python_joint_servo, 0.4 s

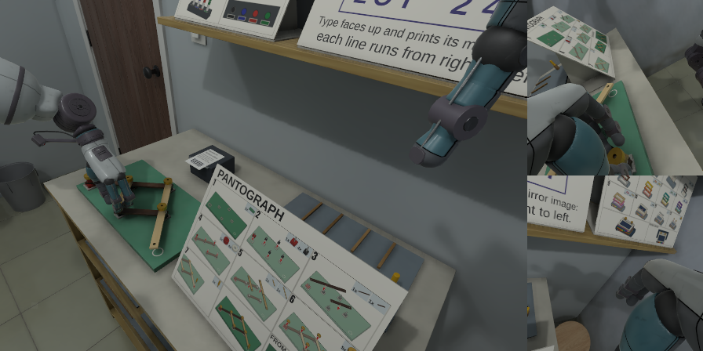R joints 148 38 -81 117 -92 115 -78, 589 -99 522, 0 -1 -100, 87 -50 0, 119, tips 21 -14 152, 30 130 154, 6 130 155. L joints 79 113 -83 113 139 -53 -95, 355 580 68, 0 -3 -100, -37 93 -2, 25, tips 26 -35 152, 34 -81 154, 8 -80 153. Torso joints 435. Base. Camera 334 -136 609, 48 66 -58, 83 -56 6
right.servo_j([2.591, 0.666, -1.412, 2.036, -1.600, 2.011, -1.362])
right.gripper.move(0.119)
right.move_thumb(0.021, -0.014, 0.152)
right.move_index(0.030, 0.130, 0.154)
right.move_middle(0.006, 0.130, 0.155)
left.servo_j([1.380, 1.972, -1.441, 1.971, 2.432, -0.924, -1.661])
left.gripper.move(0.025)
left.move_thumb(0.026, -0.035, 0.152)
left.move_index(0.034, -0.081, 0.154)
left.move_middle(0.008, -0.080, 0.153)
torso.move(0.435)
base.move(0.000, 0.000, 0.000)

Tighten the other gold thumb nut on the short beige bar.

right.servo_j([2.592, 0.667, -1.411, 2.038, -1.600, 2.011, -1.361])
left.servo_j([1.386, 1.981, -1.450, 1.976, 2.445, -0.910, -1.662])
left.gripper.move(0.028)
left.move_thumb(0.022, -0.034, 0.153)
left.move_index(0.034, -0.082, 0.154)
left.move_middle(0.009, -0.082, 0.154)
